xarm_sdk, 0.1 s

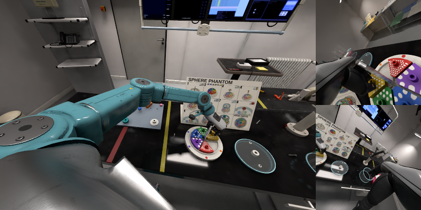R 341 -356 427, 0 0 -100, 100 0 0, 96, tips 15 -12 123, 21 106 124, 4 106 125. L 535 25 70, 10 -8 -99, -6 99 -9, 2, tips 16 -34 124, 16 -57 126, 7 -45 63. Base. Head 39 42. Camera 94 53 564, 58 47 -67, 63 -77 0
right.set_servo_cartesian([340.6, -356.2, 426.7, -180.0, 0.0, 90.0])
right.set_gripper_position(850)
right.move_thumb(15.0, -12.0, 123.1)
right.move_index(21.2, 105.6, 124.3)
right.move_middle(4.0, 106.3, 125.3)
left.set_servo_cartesian([534.6, 25.2, 69.9, -174.9, 5.5, -176.3])
left.set_gripper_position(20)
left.move_thumb(15.7, -34.0, 124.3)
left.move_index(15.8, -57.3, 126.2)
left.move_middle(6.8, -45.3, 62.9)
base.move(0.0, 0.0, 0.0)
head.move(39.4, 41.9)

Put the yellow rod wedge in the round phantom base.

left.set_servo_cartesian([534.6, 25.0, 64.8, -175.8, 4.5, -176.4])
left.set_gripper_position(0)
left.move_thumb(16.0, -43.7, 121.8)
left.move_index(17.1, -47.7, 123.1)
left.move_middle(6.8, -45.2, 63.6)
base.move(-0.1, 0.0, 0.0)
